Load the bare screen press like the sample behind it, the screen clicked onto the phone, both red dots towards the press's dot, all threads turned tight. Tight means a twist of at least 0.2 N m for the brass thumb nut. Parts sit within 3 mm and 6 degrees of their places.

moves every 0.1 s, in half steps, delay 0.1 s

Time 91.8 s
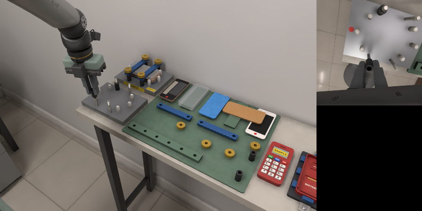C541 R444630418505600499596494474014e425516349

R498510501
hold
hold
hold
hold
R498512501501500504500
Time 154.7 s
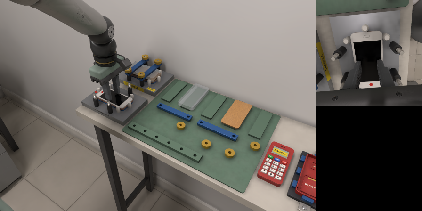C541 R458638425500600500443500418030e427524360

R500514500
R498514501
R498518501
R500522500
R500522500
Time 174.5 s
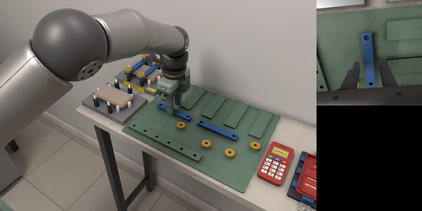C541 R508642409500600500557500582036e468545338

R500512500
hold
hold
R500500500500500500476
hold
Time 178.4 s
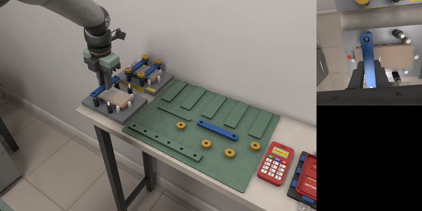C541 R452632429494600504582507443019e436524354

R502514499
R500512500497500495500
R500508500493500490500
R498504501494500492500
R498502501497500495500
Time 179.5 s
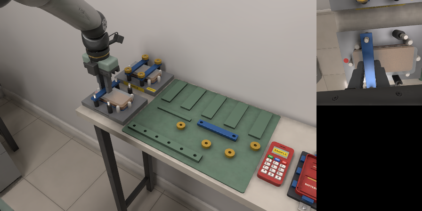C541 R452636429500600500582500443019e434525357

R500500500500500500509
hold
hold
R500492500
R500474500
R517468490500490500500
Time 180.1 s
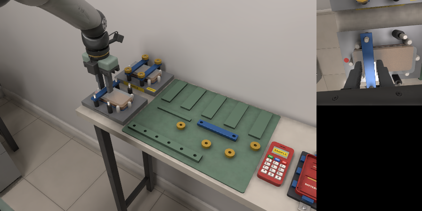C541 R452634429500600500582500443028e434525357

R552478476500474500500
R579492463500460500500e542504466
R594500456500452500500e551510461
R599504452500450500508e552514463
R599508452500448500500e551518464
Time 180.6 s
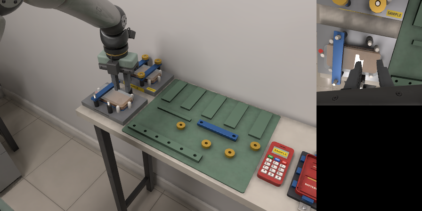C541 R470630420500600500596500472028e441524349

R600508454500448500500e551522464
R599508452500448500500e552526463
R600508451500448500500e552528463
R599510452499448498500e549532465
R600512454500448497500
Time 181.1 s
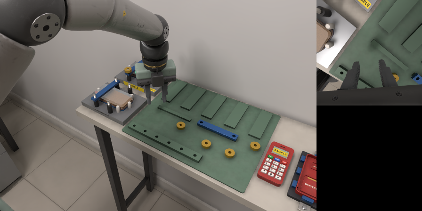C541 R497633407499600500598501521036e455531339

R600512454502448499500
R599510452500450500500
R597512454500448500500
R595514455500450500500
R589514457500454500500
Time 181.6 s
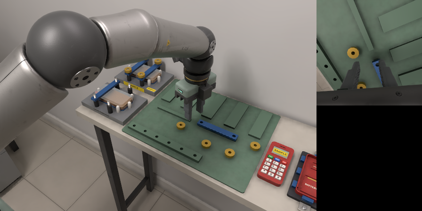C541 R524636395499600500576500565036e469543331

R572512466499462498500
R548512478499474498500
R526508489502486499500
hold
hold
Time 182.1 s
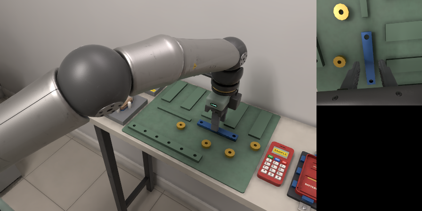C541 R539639388500600500557500582036e476554328

hold
hold
hold
R500514500
R500526500
R500528500
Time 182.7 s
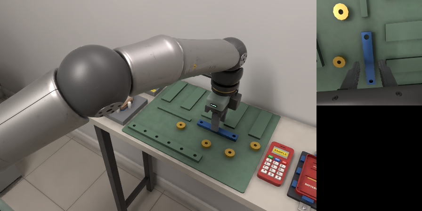C541 R539640388500600500557500582036e476554328

R500522500
R500512500
R500504500
hold
R502500499499500498476
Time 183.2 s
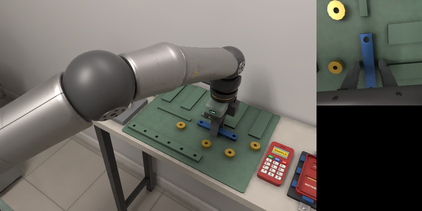C541 R539644388500600500557500582036e477556329

hold
hold
R500500500
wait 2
R498482501500500500490
R489462505500506500500
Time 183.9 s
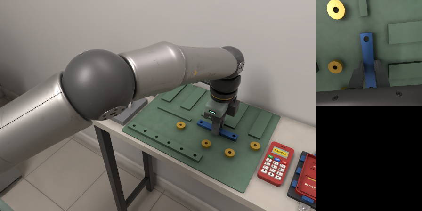C541 R539644388500600500557500582019e477556329

R463448517500522500500e478458496
R433444530500538500500
R414450538502550499500
R405462542502556499500
R402472542502560499500
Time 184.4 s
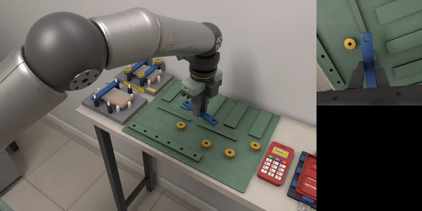C541 R523631395502600501580498560019e469543329

R401478543502560499500
R399484544502560499500
R399486544502562499500
R401490543500562497500e444466532
R401492543499562498500e447474532
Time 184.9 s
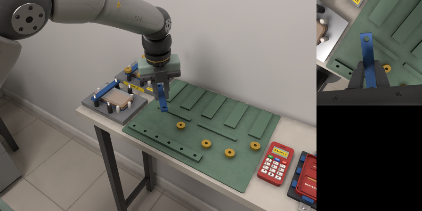C541 R496626407504600500600496506019e452527337

R399496544499562498500e448478537
R401500543499560498500
R408508540499556498500
R419514535499548498500
R447516522500532500500
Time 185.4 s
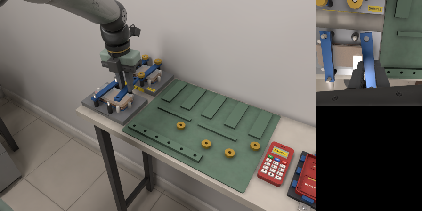C541 R469627418506600496588493453019e438522347

R475516510500516500500
R494512502
hold
R500500500
hold
hold
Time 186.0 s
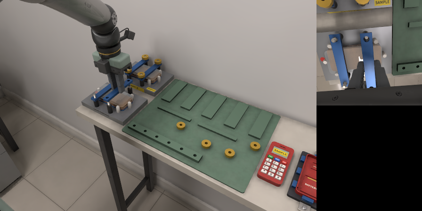C541 R464629420505600495582493443019e435522351

R500508500
R500514500
R498516501
R498516501
R498516501
R498514501501500502500
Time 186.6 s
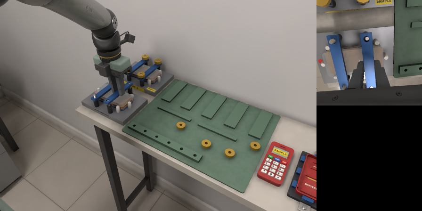C541 R464633420506600495582493443019e436523352

R500510503503500505500
R501506502507500507500
R500504500507500507500
R499504498503500505500
R500502500
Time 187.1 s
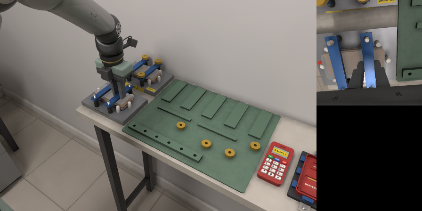C541 R464635420501600499582499443019e438524351

hold
hold
R500500500501500502500
hold
hold
R502500499499500498510
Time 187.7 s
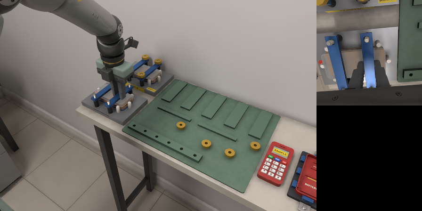C541 R464636420499600500582501443019e439525351

R502500499500500500509
hold
R500500500500500500500
R498492501
R500476500
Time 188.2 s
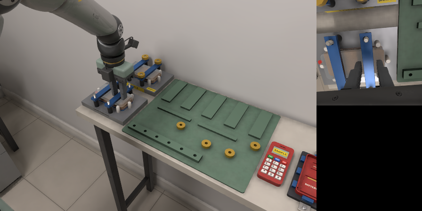C541 R464636420500600500582500443028e439525351

R517472490500496500500
R548480474500490500500
R573494461500486500514
R584504453500482500500
R589510449500482500500
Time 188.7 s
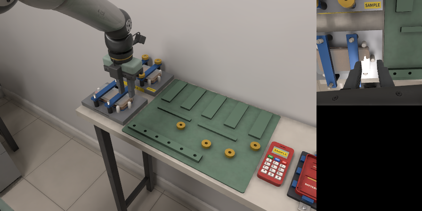C541 R473631415500600500586500449041e441523346

R592514450500482500500e547520469
R589518449500482500500e550526470
R590518451500482500500e546526472
R584518453499482498500e542528476
R578520457499484498500
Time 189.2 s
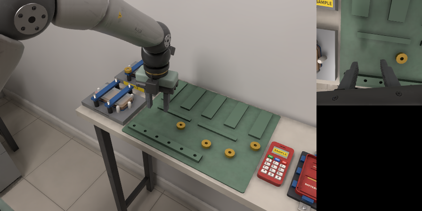C541 R498635402499600500593501464042e454529338

R562518466500488500500
R540516477500492500500
R521510488
R508504497502498499500
hold
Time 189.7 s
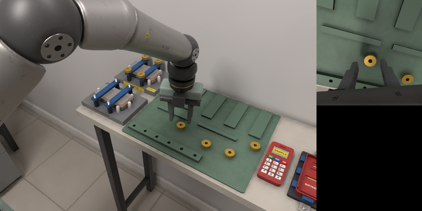C541 R512639394499600500597500474042e461535334

hold
R500500500
hold
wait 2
R500514500
R500530500
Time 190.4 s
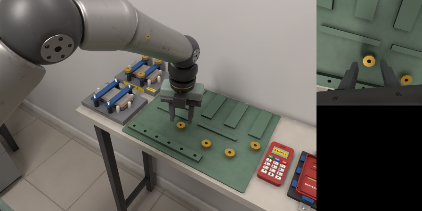C541 R512639394500600500597500475042e461535334

R500532500
R499524498
R499514498
hold
hold
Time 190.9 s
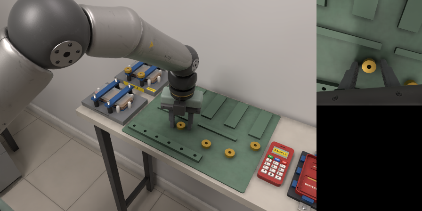C541 R512646393500600500597500475042e463538335

R500500500500500500460
R500500500500500500460
R500500500500500500463
hold
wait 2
R498484501
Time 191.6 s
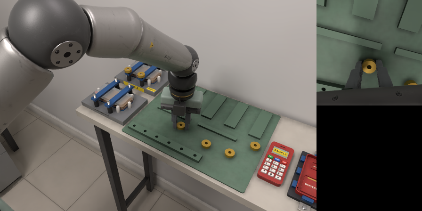C541 R512646393500600500597500475025e463538335

R495468503500498500500
R478450518500490500500
R461440535500480500500
R443444550497470500500
R434456559497464500500
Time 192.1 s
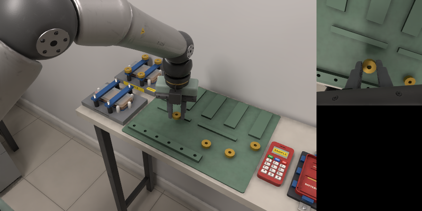C541 R508636397500600501598500482025e459533335

R429468562500462500500
R427474564501462502500
R426480565501462502500e486498522
R424484566500462500500e488500525
R424490566500462500500
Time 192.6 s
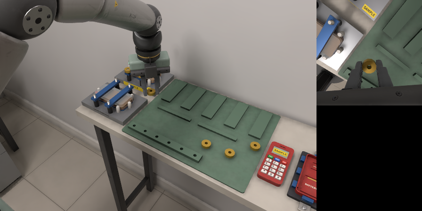C541 R488627414500600500598500518025e452529341

R425492567500462500500
R426498565500460500500
R426500565500462500500
R434508559500466500500
R444512549500472500500
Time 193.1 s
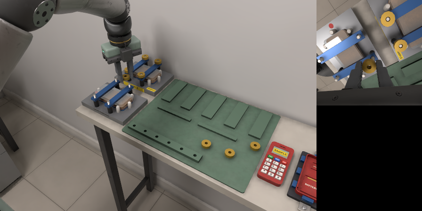C541 R467625432500600499585500552025e448531352

R466516529501482502500
R486518512503492500500
R497512502
R498504501500500500500
hold
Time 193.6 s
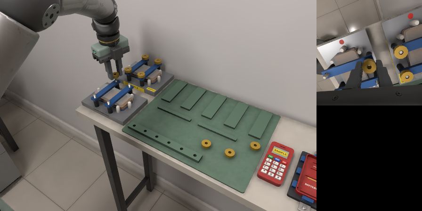C541 R459629440500600500576500564025e447535357

hold
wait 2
R502504499
R502512499
R500520500500508500500
R498514501500548500500
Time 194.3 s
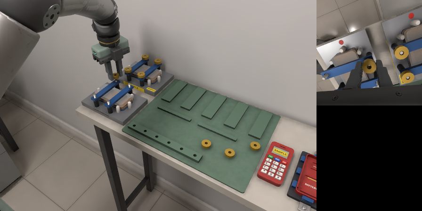C541 R459630439500600500577500564025e448535358

R500504500500590500500e480492509
R500502500500610500500
R500502500500616500500
R500502500500616500500
R500502500500614500500
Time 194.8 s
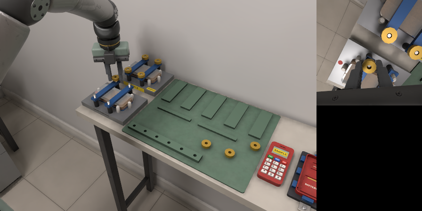C541 R459632439500600500600500490025e442533360

R500502500500614500500
R501502502500614500500e476494515
R501502502500614500500
R501502502500614500500
R501502502500614500500
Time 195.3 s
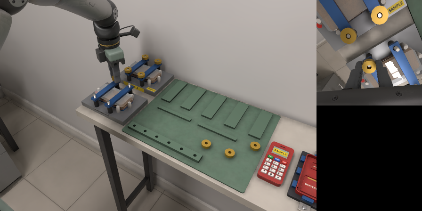C541 R459632440500600500538500407025e434530364

R501502502500616500500
R503502500500616500500
R502502499500614500500
R502502499500614500500e475498513
R502502499500614500500
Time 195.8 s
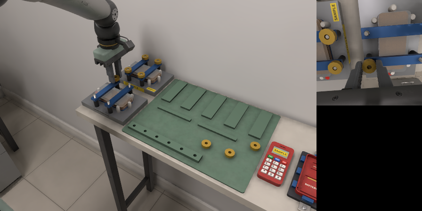C541 R459632440500600500435500424025e425529369

R502500499500614500500
R502500499500614500500
R502500499500616500500
R502502499498608501511e462508522
R502500499498566501500
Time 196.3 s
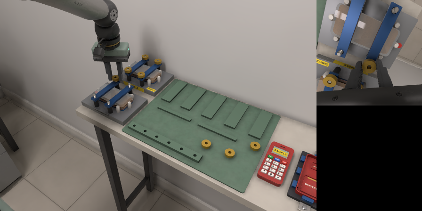C541 R459632440500600501403500522025e417529373

R500500500499522498500
hold
R498500501500490500500
R500500500500448500500
R499500498500406500500
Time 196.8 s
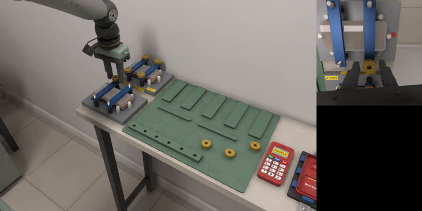C541 R459632440500600500412500548036e413530375

R499500498500386500500
R500500500500382500500
R501500502500382500500
R501500502500382500500
R500500500498384501500
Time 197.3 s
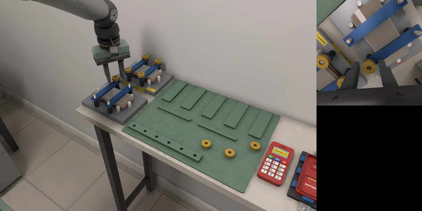C541 R459632440500600500413500450036e420529371

R498500501498384501500
R500500500500382500500
R499500498500382500500
R500500500500382500500e536506482
R500502500500382500500
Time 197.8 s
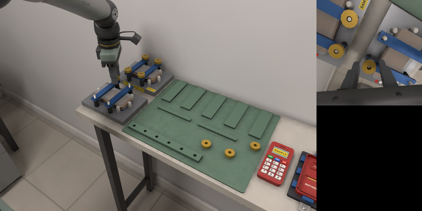C541 R459632440500600500507500400036e428529367

R502500499500384500500
R498500501498384501500
R500500500498382501500
R500500500500382500500
R500500500500382500500
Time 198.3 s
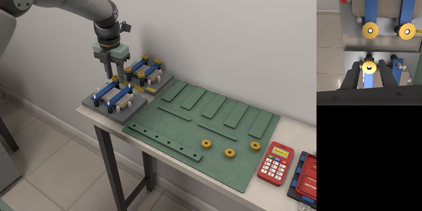C541 R459632440500600500593500463036e437531363

R500502500500382500500e537514483
R500500500500382500500
R500500500500382500500
R500500500500382500500
R500502500500384500500
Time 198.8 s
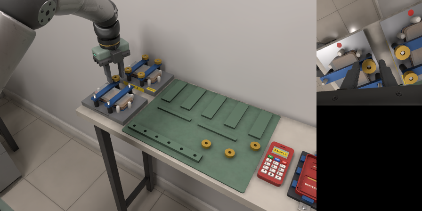C541 R459632440500600500573500568036e446535359

R500500500500384500500
R500500500500382500500e537524486
R500500500500382500500
R500502500500382500500
R498502501500382500500
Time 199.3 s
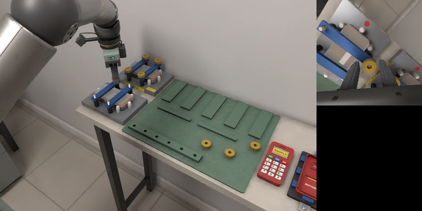C541 R459632440500600500471500596036e455541355

R500500500500390500464
R502500499500432500500e519520492
R500500500
hold
R500498500500500500500
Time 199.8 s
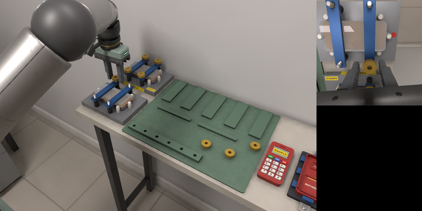C541 R459632440500600500413500550036e461546353

R500500500
hold
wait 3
R500500500500550500500
R500500500500600500500
R500500500500616500500
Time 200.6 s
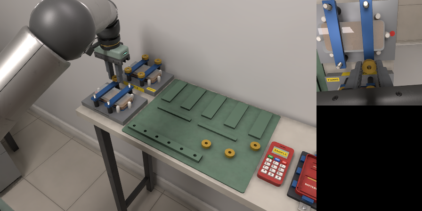C541 R459632440500600500422500562026e459545354

R500500500500618500500e473476510
R500500500500618500500
R500500500500618500500
R500500500500618500500
R500500500500618500500
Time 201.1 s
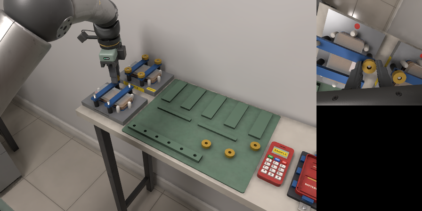C541 R459632440500600500522500598026e451538357

R500500500500618500500
R500500500500618500500e472486512
R500500500500618500500
R500500500500616500500
R500500500500616500500
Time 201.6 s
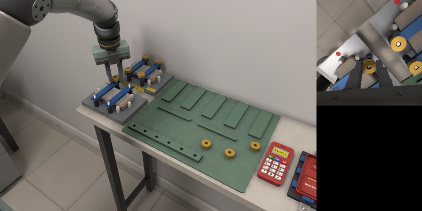C541 R459632440500600500597500523026e442533360

R500500500500618500500
R500500500500618500500
R500500500500618500500
R500500500500618500500e475494513
R500500500500618500500
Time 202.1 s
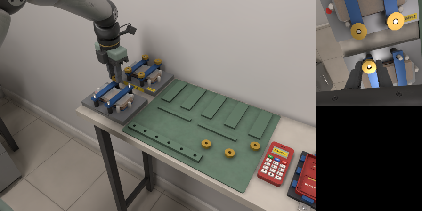C541 R459632440500600500563500422026e433530365

R502500499500618500500
R502500499500618500500
R502500499500616500500
R502500499500618500500
R502500499500618500500
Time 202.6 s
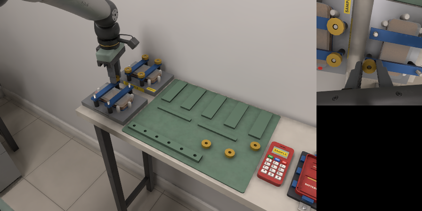C541 R459633440500600500457500410026e425529369

R502500499500618500500
R502500499500618500500
R502500499500618500500e475502513
R502500499499618498500
R502500499499610498510e462508522
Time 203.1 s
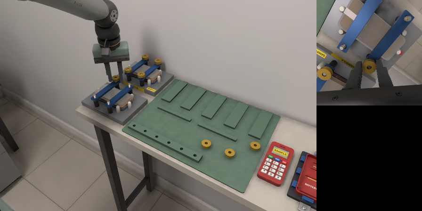C541 R459633440500600501400500499026e417530373

R500500500500568500500
hold
hold
R499500498499492498500
R500500500500450500500
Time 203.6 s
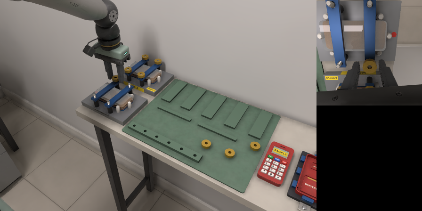C541 R459633440500600500413500550036e412530376

R500500500500406500500
R502500499500386500500
R498500501500382500500
R501500502500382500500
R500500500500382500500
